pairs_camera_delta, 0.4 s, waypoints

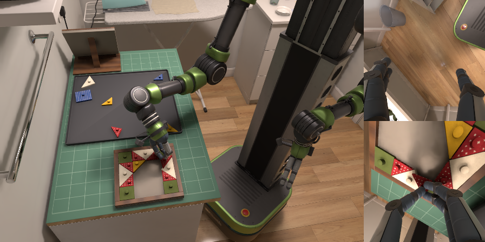R -66 125 1006, 18 77 61, -67 -35 65, 0, tips 0 -6 145, 12 7 147, -12 3 146. L 400 201 1002, -16 92 37, 53 -23 82, 126, tips 0 75 145, 12 -74 147, -12 -74 147. Base. Camera 870, 5 -68 -73

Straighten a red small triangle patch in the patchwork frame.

R: position x=+1 y=-23 z=-24 thumb thumb_x=+0 thumb_y=+4 thumb_z=-2 index index_x=+0 index_y=-4 index_z=-2 middle middle_x=+0 middle_y=-2 middle_z=-1 | L: position x=+0 y=+0 z=+0 rotation rx=+0.0 ry=+0.1 rz=+0.0 | base forward=+0 left=+0 turn_left=+0.0
